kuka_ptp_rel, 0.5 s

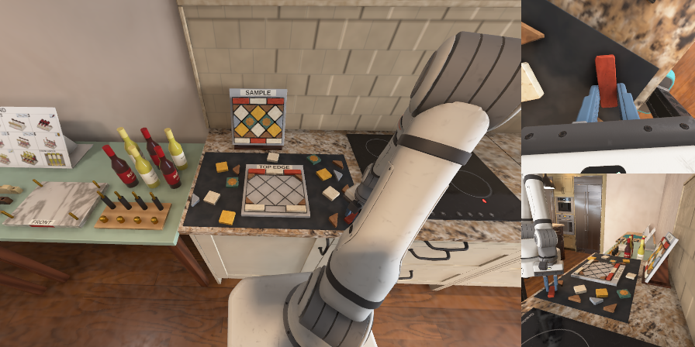R joints 37 26 134 0 20 24, 356 -223 932, 0 0 -100, -88 -47 0, 24. Torso joints 574. Base. Camera 2 144 1603, 66 -5 -75, -8 -100 0

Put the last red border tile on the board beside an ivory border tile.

PTP_REL {A1 -0.09, A2 -2.90, A3 0.19, A4 -0.05, A5 2.65, A6 0.14}
GRIP(0.0)
